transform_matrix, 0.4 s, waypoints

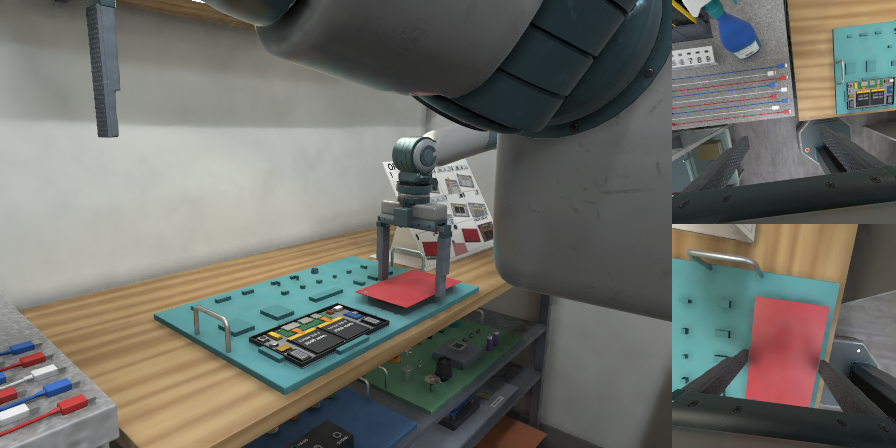R 451 -289 41, 0 0 -100, -100 3 0, 128. L 439 366 350, 0 0 -100, 0 -100 0, 128. Base. Camera -35 497 345, 65 -74 -20, -75 -66 0
right matrix: -0.034 -0.999 0.005 0.451 -0.999 0.034 -0.003 -0.289 0.003 -0.005 -1.000 0.041; gripper: 0.128
left matrix: 1.000 0.001 -0.002 0.439 0.001 -1.000 0.000 0.366 -0.002 0.000 -1.000 0.350; gripper: 0.128
base: 0.000 0.000 0.000

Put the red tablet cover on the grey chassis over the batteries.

right matrix: -0.033 -0.999 0.003 0.451 -0.999 0.033 -0.002 -0.290 0.002 -0.004 -1.000 0.043; gripper: 0.121
left matrix: 1.000 0.001 -0.003 0.439 0.001 -1.000 -0.001 0.365 -0.003 0.001 -1.000 0.350
